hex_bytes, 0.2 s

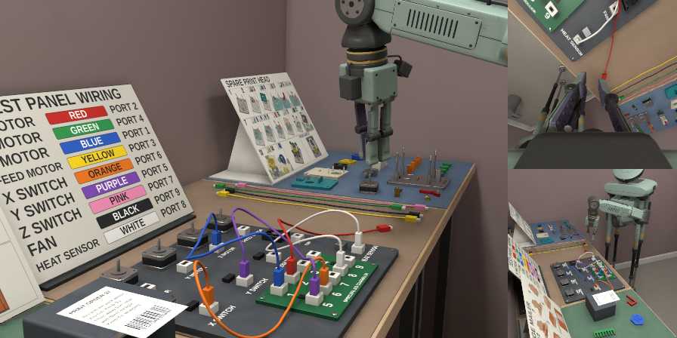R 199 173 931, 12 98 15, -47 -8 88, 20. Base. Camera 1199, 0 22 98, 100 0 0

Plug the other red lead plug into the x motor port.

64192C8EF7F6675500D52800800800
